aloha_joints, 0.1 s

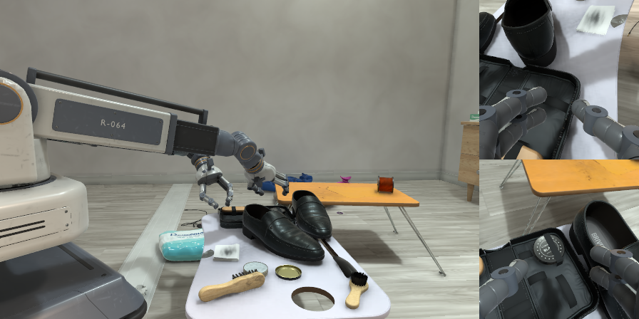R joints 11 79 97 26 -34 38, 731 -245 364, 75 10 -66, 32 -92 23, 61, tips 0 -40 145, 12 39 147, -12 39 147. L joints -10 77 231 50 -87 -29, 624 -118 324, -21 -73 -64, -88 43 -20, 24, tips 0 21 146, 12 -20 146, -12 -20 146. Torso joints 114. Camera -79 -808 608, 75 65 -14, 66 -76 0
[-0.172, 1.352, 0.231, 0.865, -1.514, -0.503, 0.19, 0.000, 0.021, 0.146, 0.012, -0.020, 0.146, -0.012, -0.020, 0.146, 0.197, 1.378, 0.097, 0.454, -0.597, 0.663, 0.48, 0.000, -0.040, 0.145, 0.012, 0.039, 0.147, -0.012, 0.039, 0.147, 0.114]

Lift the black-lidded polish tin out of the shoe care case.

[-0.172, 1.352, 0.231, 0.866, -1.514, -0.504, 0.20, 0.000, 0.022, 0.146, 0.012, -0.020, 0.147, -0.012, -0.020, 0.147, 0.131, 1.347, 0.123, 0.282, -0.505, 0.989, 0.48, 0.000, -0.040, 0.146, 0.012, 0.039, 0.147, -0.012, 0.039, 0.147, 0.114]
